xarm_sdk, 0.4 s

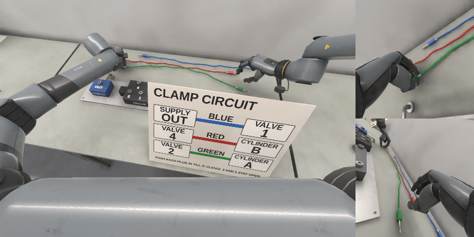R 580 -288 88, 30 25 -92, 71 58 39, 29, tips 17 24 123, 26 69 125, 6 69 124, -13 40 67. L 707 287 25, 3 4 -100, -100 -3 -3, 9, tips 18 -36 122, 25 -62 124, 6 -61 124, -14 -43 57. Base. Head 0 62. Camera 114 -1 559, 47 0 -88, 0 -100 0
right.set_servo_cartesian([579.9, -287.8, 88.0, 156.9, -0.2, 129.5])
right.set_gripper_position(255)
right.move_thumb(17.2, 24.1, 123.4)
right.move_index(25.6, 69.5, 124.8)
right.move_middle(5.6, 69.3, 124.3)
right.move_ring(-13.1, 40.0, 66.9)
left.set_servo_cartesian([707.1, 287.0, 24.8, -178.0, 2.4, -88.0])
left.set_gripper_position(79)
left.move_thumb(17.5, -36.2, 121.9)
left.move_index(24.9, -61.9, 124.1)
left.move_middle(5.6, -61.4, 123.5)
left.move_ring(-13.6, -43.2, 56.7)
base.move(0.0, 0.0, 0.0)
head.move(0.0, 61.9)

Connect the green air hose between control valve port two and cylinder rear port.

right.set_servo_cartesian([575.4, -292.1, 91.6, 169.0, -1.9, 101.9])
right.set_gripper_position(254)
right.move_thumb(17.0, 23.5, 123.4)
right.move_index(25.8, 69.9, 124.2)
right.move_middle(5.6, 69.2, 124.3)
right.move_ring(-13.3, 39.9, 67.0)
left.set_servo_cartesian([707.0, 287.1, 24.4, -178.0, 2.4, -88.0])
left.set_gripper_position(0)
left.move_thumb(20.8, -58.2, 112.2)
left.move_index(23.9, -48.4, 119.1)
left.move_middle(5.6, -49.7, 117.9)
left.move_ring(-13.5, -43.3, 56.7)
